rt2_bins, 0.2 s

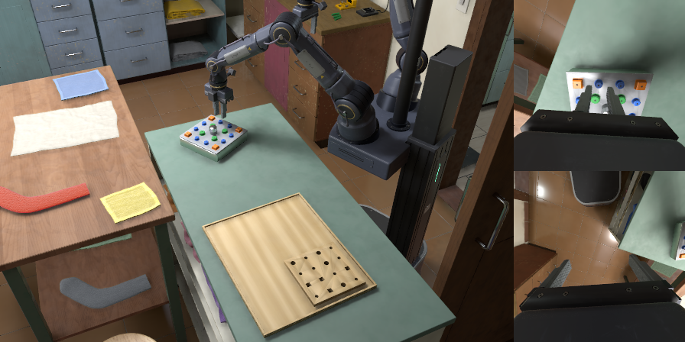R 446 -1 309, 0 0 -100, 0 100 0, 110. L 535 401 89, 0 0 -100, -100 -4 0, 27. Base. Camera -691 1522 1157, 52 -57 -64, -74 -67 -1

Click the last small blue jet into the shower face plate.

0 128 128 128 128 128 128 0 119 139 154 128 128 104 99 128 128 128
